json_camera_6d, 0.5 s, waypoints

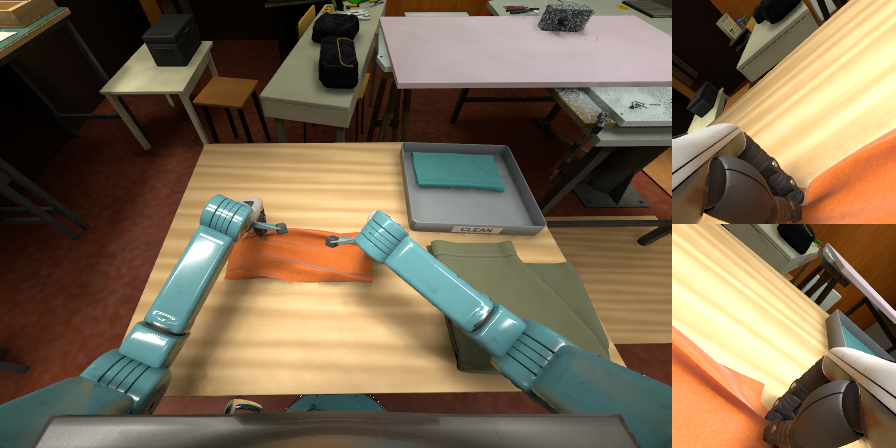R 88 47 658, 0 57 82, 28 -79 55, 0, tips 15 40 125, 21 52 126, 5 48 125. L -190 15 680, 0 57 82, 17 81 -56, 0, tips 12 -41 125, 22 -49 125, 3 -50 125. Base. Head 0 55. Camera 1302, 0 -57 -82
{"right": {"position": [0.088, 0.047, 0.658], "rotation": [-0.961, -0.227, 0.157, 0.276, -0.788, 0.551], "gripper": 0.000, "thumb": [0.015, 0.040, 0.125], "index": [0.021, 0.052, 0.126], "middle": [0.005, 0.048, 0.125]}, "left": {"position": [-0.190, 0.015, 0.680], "rotation": [0.985, -0.143, 0.098, 0.173, 0.809, -0.562], "gripper": 0.000, "thumb": [0.012, -0.041, 0.125], "index": [0.022, -0.049, 0.125], "middle": [0.003, -0.050, 0.125]}, "base": [0.000, 0.000, 0.000], "head": [0.000, 0.961]}

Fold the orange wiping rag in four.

{"right": {"position": [0.089, 0.049, 0.660], "rotation": [-0.961, -0.226, 0.161, 0.277, -0.787, 0.552], "gripper": 0.000, "thumb": [0.019, 0.075, 0.107], "index": [0.019, 0.029, 0.114], "middle": [0.005, 0.037, 0.119]}, "left": {"position": [-0.192, 0.017, 0.683], "rotation": [0.985, -0.141, 0.101, 0.174, 0.807, -0.565], "gripper": 0.000, "thumb": [0.019, -0.076, 0.106], "index": [0.019, -0.027, 0.114], "middle": [0.005, -0.039, 0.118]}, "base": [0.000, 0.000, 0.000], "head": [-0.002, 0.960]}
